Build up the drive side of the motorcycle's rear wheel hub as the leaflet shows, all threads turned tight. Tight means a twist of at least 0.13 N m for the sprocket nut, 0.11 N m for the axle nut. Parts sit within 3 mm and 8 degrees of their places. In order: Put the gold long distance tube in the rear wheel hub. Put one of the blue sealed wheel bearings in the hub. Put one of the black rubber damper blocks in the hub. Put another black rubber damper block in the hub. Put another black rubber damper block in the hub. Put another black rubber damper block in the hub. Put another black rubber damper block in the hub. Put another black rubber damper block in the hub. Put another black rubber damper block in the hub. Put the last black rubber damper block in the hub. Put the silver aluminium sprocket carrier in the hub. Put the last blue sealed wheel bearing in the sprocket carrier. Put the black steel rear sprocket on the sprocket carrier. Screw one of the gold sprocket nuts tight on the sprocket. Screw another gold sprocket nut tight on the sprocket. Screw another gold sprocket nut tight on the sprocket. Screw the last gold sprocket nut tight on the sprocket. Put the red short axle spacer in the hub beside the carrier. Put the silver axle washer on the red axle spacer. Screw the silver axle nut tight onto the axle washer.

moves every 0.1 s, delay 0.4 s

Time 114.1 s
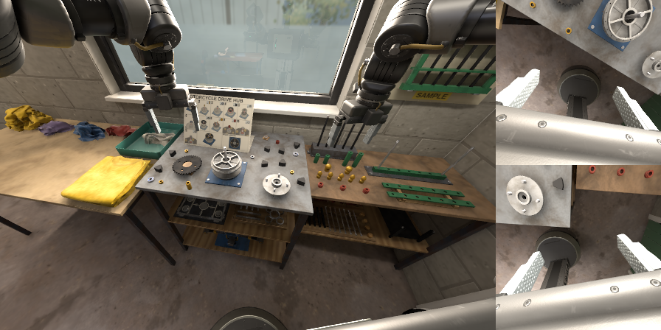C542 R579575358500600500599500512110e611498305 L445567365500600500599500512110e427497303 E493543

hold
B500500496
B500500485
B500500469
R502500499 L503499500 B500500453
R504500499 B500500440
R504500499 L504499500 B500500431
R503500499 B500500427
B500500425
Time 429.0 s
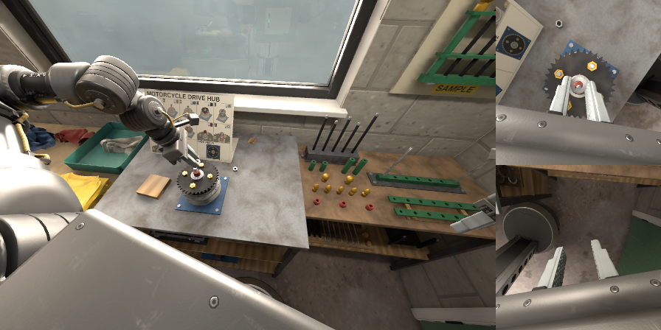C548 R620590285500600500598500518039e645508230 L455604344532593515516510402023e373535325 E522549

hold
hold
hold
hold
L499502500500499501500
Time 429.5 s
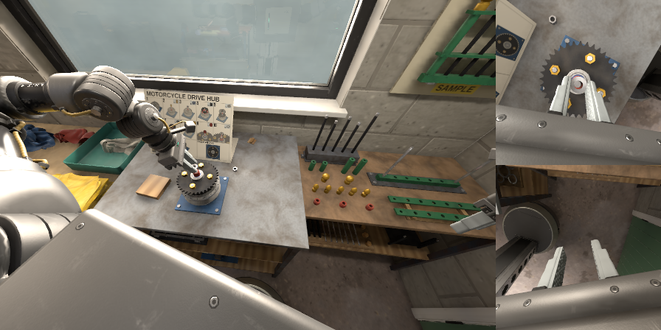C548 R620590284500600500598500518039e644508230 L454607344533593514513510401023e372537324 E522549

L497504499500498502500
L497506499
L499505500
L500504500
L500503500
hold
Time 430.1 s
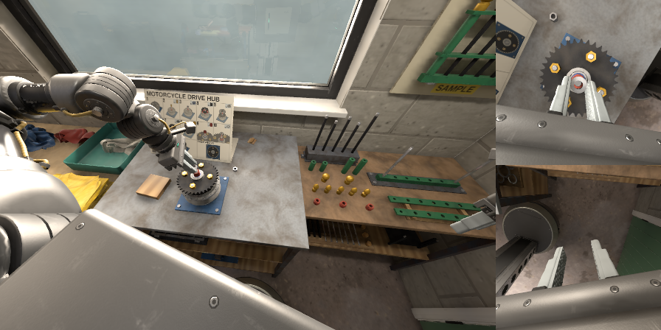C548 R620590284500600500598500518039e644508230 L453608343531594515514511402023e372537324 E522549

hold
hold
L500507500499499502500
L501512501499498502500
L501513501
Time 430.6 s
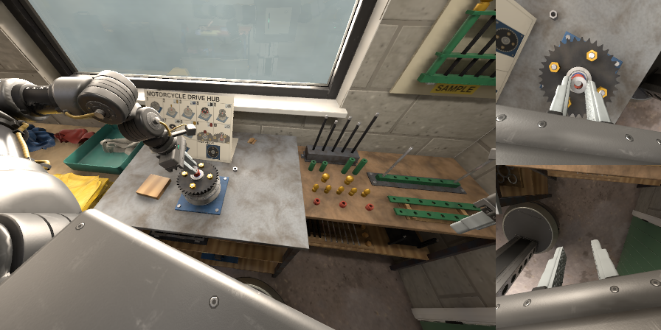C548 R620590285500600500598500518039e644508230 L453610344531594515514511402023e372538324 E522549

L500511500499500501510
hold
hold
hold
hold
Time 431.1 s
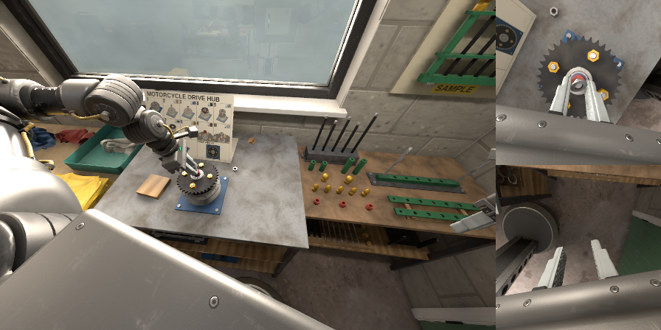C548 R620590284500600500598500518039e644508230 L453612344529594515516511402012e374538326 E522549

hold
hold
L500500500
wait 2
L500496500
L500491500
L497485500500501500500
L494482500501504500500
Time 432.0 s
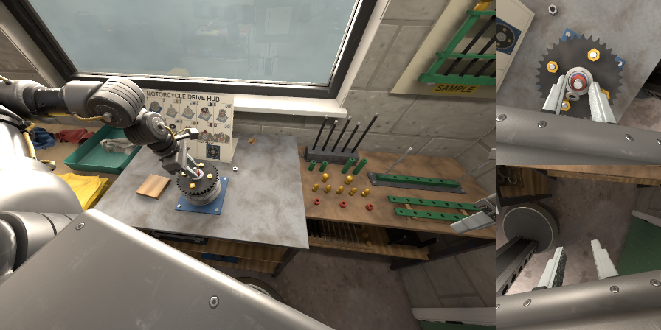C548 R620590284500600500598500518039e644508230 L454613344529595515516511402033e374539326 E522549

L494488500505516500500e489499488
L496496500509530499500e486505485
L498501500513539499500
L499501500515542498500
L499501500517543498500
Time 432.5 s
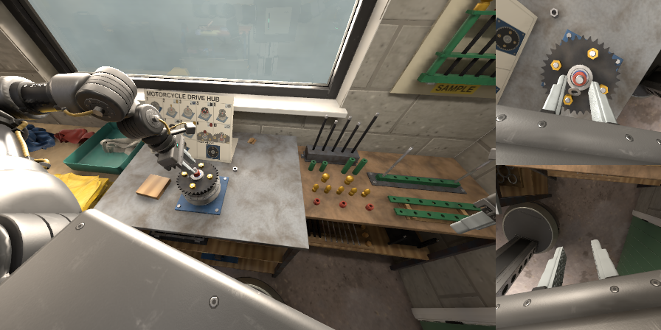C548 R620590285500600500598500518039e644508230 L452607344530594515507513401033e371537323 E522549

L499501500518543498500
L500501499519542498500
L500501499521542497500
L500501500522541497500
L499501500523541497500
